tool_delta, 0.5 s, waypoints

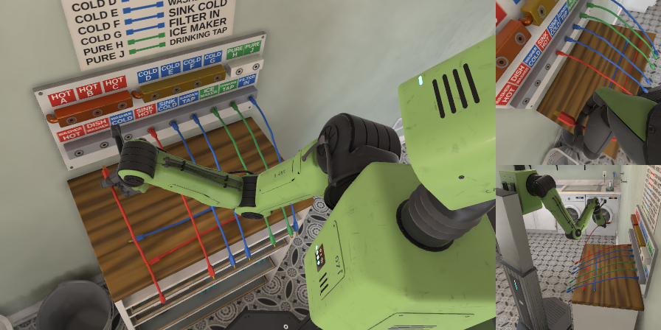R -232 800 495, -76 65 -5, 54 67 51, 0, tips 17 37 107, 19 54 109, 7 45 62, -10 43 56. Base. Camera 1904, 10 80 59, 99 -13 0

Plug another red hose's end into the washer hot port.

R500500500500500500501t502514492i503487491m500500500r500501500 B518500498
